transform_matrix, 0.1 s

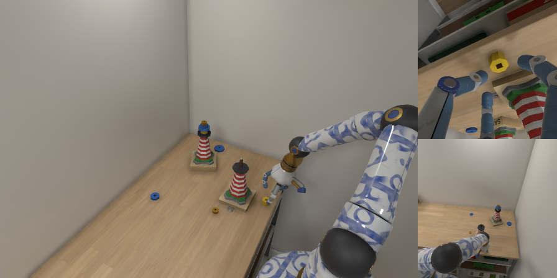R 380 -294 55, 25 5 -97, 64 75 20, 46, tips 0 -8 146, 45 26 147, -29 17 147. Base. Camera 59 491 843, 53 -64 -56, -76 -65 2
matrix: -0.730 0.637 0.248 0.380 0.665 0.745 0.046 -0.294 -0.155 0.199 -0.968 0.055; gripper: 0.046; thumb: 0.000 -0.008 0.146; index: 0.045 0.026 0.147; middle: -0.029 0.017 0.147
base: 0.000 0.000 0.000

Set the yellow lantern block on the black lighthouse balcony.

matrix: -0.739 0.627 0.246 0.383 0.656 0.753 0.054 -0.293 -0.152 0.201 -0.968 0.050; gripper: 0.045; thumb: 0.000 -0.007 0.146; index: 0.044 0.026 0.147
